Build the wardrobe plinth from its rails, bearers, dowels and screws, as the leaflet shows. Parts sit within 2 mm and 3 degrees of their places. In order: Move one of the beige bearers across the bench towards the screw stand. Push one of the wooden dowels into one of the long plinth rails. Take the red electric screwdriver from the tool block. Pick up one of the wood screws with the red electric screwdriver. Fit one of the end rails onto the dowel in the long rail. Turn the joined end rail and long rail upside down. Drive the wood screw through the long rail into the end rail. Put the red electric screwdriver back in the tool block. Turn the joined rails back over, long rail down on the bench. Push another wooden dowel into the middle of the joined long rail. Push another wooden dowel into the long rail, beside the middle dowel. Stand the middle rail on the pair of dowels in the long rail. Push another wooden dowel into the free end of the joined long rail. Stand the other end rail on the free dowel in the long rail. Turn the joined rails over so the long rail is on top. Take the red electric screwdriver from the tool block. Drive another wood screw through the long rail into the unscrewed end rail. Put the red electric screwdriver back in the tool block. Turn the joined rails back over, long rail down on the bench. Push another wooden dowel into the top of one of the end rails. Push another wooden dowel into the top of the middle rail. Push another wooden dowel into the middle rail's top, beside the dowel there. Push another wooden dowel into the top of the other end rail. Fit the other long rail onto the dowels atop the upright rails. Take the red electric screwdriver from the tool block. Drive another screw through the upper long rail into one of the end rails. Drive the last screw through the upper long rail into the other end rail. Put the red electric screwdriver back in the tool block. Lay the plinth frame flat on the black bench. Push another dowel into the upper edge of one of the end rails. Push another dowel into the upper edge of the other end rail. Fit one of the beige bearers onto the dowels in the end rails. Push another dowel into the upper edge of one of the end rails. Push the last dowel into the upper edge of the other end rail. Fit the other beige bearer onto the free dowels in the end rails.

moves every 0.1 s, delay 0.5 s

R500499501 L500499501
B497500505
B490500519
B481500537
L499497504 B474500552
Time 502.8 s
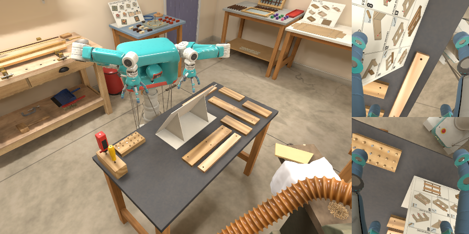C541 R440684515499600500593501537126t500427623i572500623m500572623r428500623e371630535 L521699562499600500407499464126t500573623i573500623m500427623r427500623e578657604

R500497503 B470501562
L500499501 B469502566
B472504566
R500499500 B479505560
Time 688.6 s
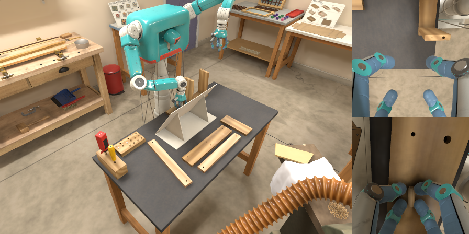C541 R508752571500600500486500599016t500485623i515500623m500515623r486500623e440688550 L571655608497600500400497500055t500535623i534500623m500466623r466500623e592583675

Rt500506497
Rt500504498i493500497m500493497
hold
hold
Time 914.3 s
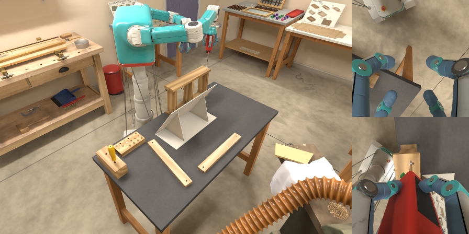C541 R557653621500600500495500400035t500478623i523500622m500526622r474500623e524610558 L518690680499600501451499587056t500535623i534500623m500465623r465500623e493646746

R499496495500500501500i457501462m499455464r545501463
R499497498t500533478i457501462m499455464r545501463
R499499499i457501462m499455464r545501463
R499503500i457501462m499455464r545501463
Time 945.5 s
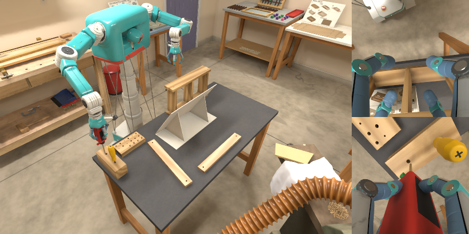C541 R403703452497600499441498420035t500478622i523500622m500526622r474500622e363624507 L499690629499600501514499599056t500535623i534500623m500465623r465500623e519647696

R499499501i457500464
hold
hold
R499505501
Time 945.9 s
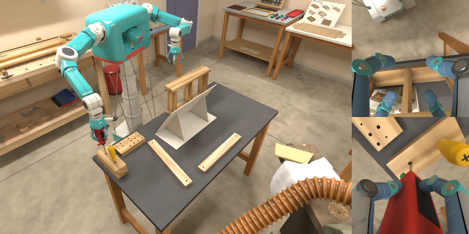C541 R403706453498600500441499419035t500478622i523500622m500526622r474500622e363626507 L499690629499600501514499599056t500535623i534500623m500465623r465500623e519647696

R499513501
R499517501
R500517500
R499516501
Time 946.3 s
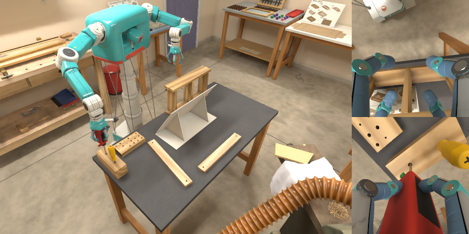C541 R403707453498600500441499419035t500478622i523500622m500526622r474500622e364626507 L499690629499600501514499599056t500535623i534500623m500465623r465500623e519647696

R499513501
R499509500
R499506501
R499502501
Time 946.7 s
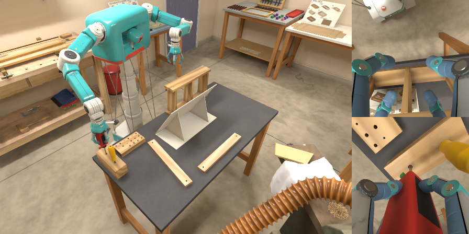C541 R403713453498600500441499419035t500478622i523500622m500526622r474500622e365630507 L499690629499600501514499599056t500535623i534500623m500465623r465500623e519647696

hold
hold
hold
Rt500527484i464500475m500462475r537500476 L500503498497505495500
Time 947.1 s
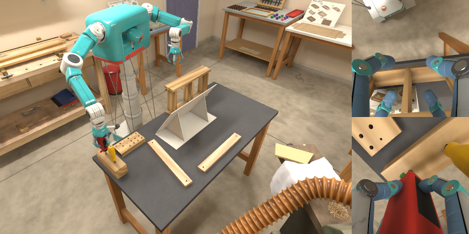C541 R403720453498600500441499419035t500478622i523500622m500526622r474500622e367635507 L499690629499600501514499599056t500535623i534500623m500465623r465500623e519647696

Rt500510496i486500494m500485494r515500495 L501508496494510490500
R499497500t500499500i500500501m500501500r500500501 L502513494492514486500
Rt500498500i501500500m500502500r499500500 L502517492490517483500
R500497500t500497500i502500500m500502500r498500500 L502519491489520480500
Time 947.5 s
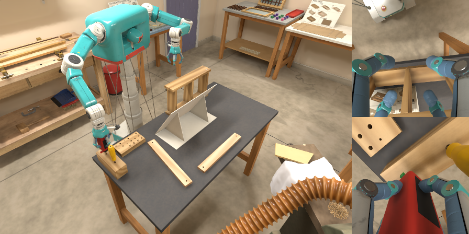C541 R403721453498600500441499419035t500478622i523500622m500526622r474500622e367635507 L499690629499600501514499599056t500535623i534500623m500465623r465500623e519647696

R500495501t500497499i503500499m500503499r497500499 L503519491489521478500
R499486501t500491500i510500500m500508500r491500499 L503520491490520477500
R499474500t500491500m500506500r493500499 L503520491491518476500
R500460500r496500501 L503520490492517475500
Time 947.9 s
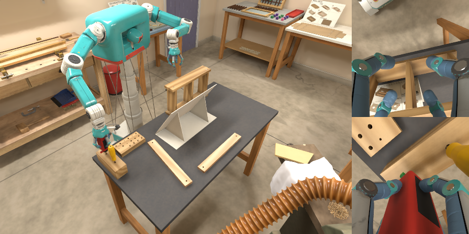C541 R403720453498600500441499419038t500476623i524500622m500528623r473500623e367635507 L500694627512599493527504596056t500535623i534500623m500465623r465500623e519648697

R500451501r499500500 L504521490493517474500
R500456501 L504521490494516473500
R500468501 L503520491495514472500
R499483500 L503520490496512471500
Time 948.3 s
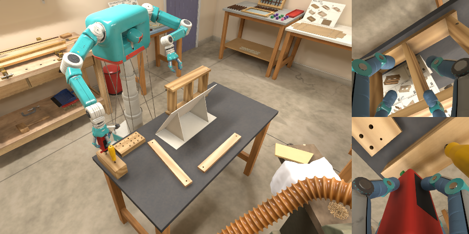C541 R403716453498600500441499419051t500469623i531500622m500533623r467500623e365631507 L502704621538586468559504581056t500535623i534500623m500465623r465500623e517653700

R499494500501500500500 L503521489497511471500e487518486
L504521489498510470500e485519482
L504520490498508470500e483521481
L503520491498506470500e480522480
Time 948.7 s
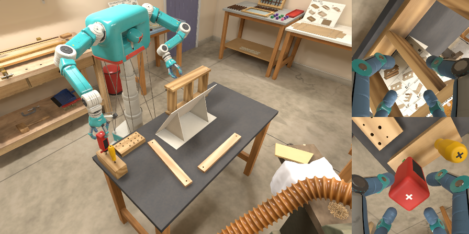C541 R403700453498600500441498419057t500465623i535500623m500535623r465500623e361623507 L504712617555567450574488566056t500535623i534500623m500465623r465500623e515659700

L503518491498505472500
L503514492499504478500
L502510494499503484500
L501505498499502491500
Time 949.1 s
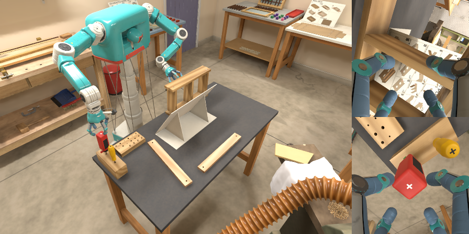C541 R403696453498600500441499419057t500465623i535500623m500535623r465500623e361621507 L506721612568536437573458554056t500535623i534500623m500465623r465500623e509667694

hold
hold
hold
L508498494501499500500
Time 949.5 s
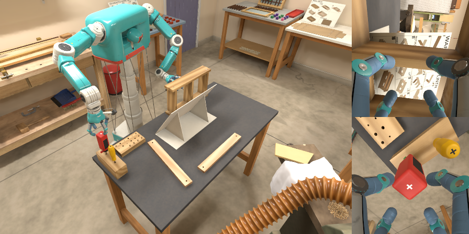C541 R403696453498600500441499419057t500465623i535500623m500535623r465500623e361621507 L508729607571504430553432550056t500535623i534500623m500465623r465500623e499677686

L517498488
L523498481500499500500
L526499478
L523499479
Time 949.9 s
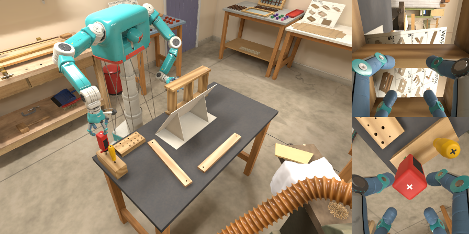C541 R403696453498600500441499419057t500465623i535500623m500535623r465500623e361621507 L508730607570500429550430550056t500535623i534500623m500465623r465500623e498678685

L516498484
L508498492
hold
hold
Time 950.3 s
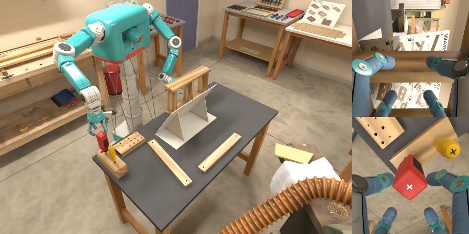C541 R403696453498600500441499419057t500465623i535500623m500535623r465500623e361621507 L517730599571500430549429551056t500535623i534500623m500465623r465500623e497676681

hold
L501499500t500495500i495500500m500505500r505500500
hold
L500498499t500495500i495500500r505500500
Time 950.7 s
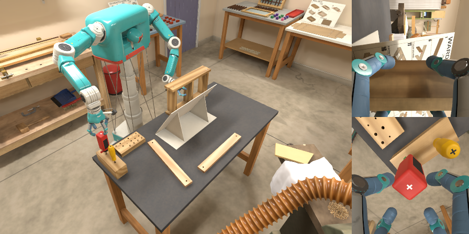C541 R403696453498600500441499419057t500465623i535500623m500535623r465500623e361621507 L522730595571500430549429550056t500535623i534500623m500465623r465500623e496676678

Lt500495500i494500500m500504500r505500500
L500498499t500495500i495500500m500504500r505500500
Lt500495500i494500500m500504500r505500500
L501499499t500495500i494500500m500504500r505500500
Lt500495500i494500500m500504500r505500500
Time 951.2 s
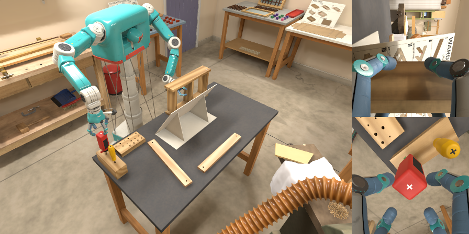C541 R403696453498600500441499419057t500465623i535500623m500535623r465500623e361621507 L522731595571500430549429550049t500531623i531500623m500468623r468500623e496676678

Lt500495500i494500500m500504500r506500500
L501499500t500495500i494500500m500504500r501500500
Lt500495500i494500499m500504500
L501498500t500495500i499500499m500499500
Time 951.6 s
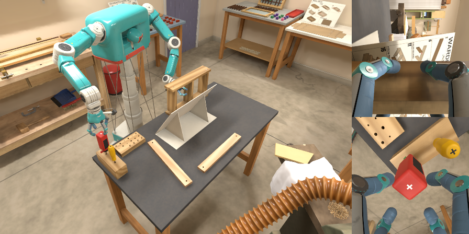C541 R403696453498600500441499419057t500465623i535500623m500535623r465500623e361621507 L523730594571500430550429550038t500525623i525500623m500473623r475500623e496676678

L501498499t500487493i481500489m500519491r522500489e501498496
Lt500478485i467500477m500533479r536500477
Lt500477484i466500475m500535476r538500474
Li467500476r536500475
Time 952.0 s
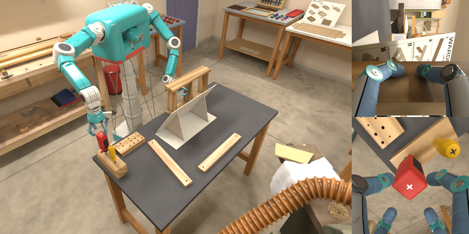C541 R403696453498600500441499419057t500465623i535500623m500535623r465500623e361621507 L523731594571500430550429550028t500519623i518500624m500477623r477500624e496676677

Lt500476482i464500471m500537472r539500470
Lt500473479i461500466m500540467r542500465
Lt500476483i464500471m500537472r539500470
Lt500479486i467499476m500534477r536499475
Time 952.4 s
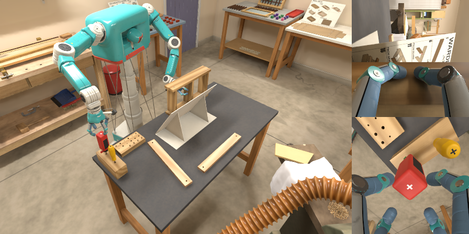C541 R403696453498600500441499419057t500465623i535500623m500535623r465500623e361621507 L523730593571500430550429550022t500515622i516500622m500479622r479500623e496675676

Rt500507500i493500500m500492500r508500500 L501492501500500500500i467499476r536499475
Rt500511500i489500500m500489500r511500500 L503480502501502500500t500478484i466499473m499536474r538499472
Rt500511500i489500500m500489500r511500500 L515467505506506500500t500475481i462499468m499539469r541499467
Rt500511500i489500500m500489500r511500500 L533457510513512501500t500472478i460499463m499542464r543499463
Rt500504500i496500499m500495499r504500499 L546457520519516501500t500472477i459499460m500543460r543499460e549428529
Rt500514494i479500490m500479490r521500490 L550464529522519501500m500543462e540424531
Rt500504500i496500500m500496500r504500500 L548472538524518501500i459500459e528430533
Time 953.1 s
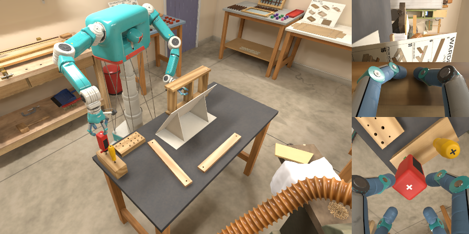C541 R403696453498600501441499419050t500469623i532500623m500532623r468500623e361621507 L523730594571502429551429549022t500515622i516500622m500479622r480500622e497675677

Rt500501502 L544477548525517502500e518437536
Rt500497501i503500502m500503502r497500502 L539479554525515502500
Rt500514492i481500489m500481489r519500489 L534481558523512502500
Rt500500501i501500501m500501501r499500501 L528483557520510502500
